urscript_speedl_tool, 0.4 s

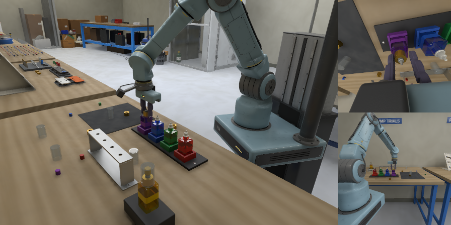R -89 355 841, 0 100 0, 67 0 -74, 30. Base. Camera 448, 1 40 92, 100 -2 0

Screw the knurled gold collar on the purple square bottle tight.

speedl(in_tool([-0.002, -0.002, 0.000, 0.00, 0.00, -0.13]), a=5)
rq_move(124)
set_base([0.000, 0.000, 0.000])
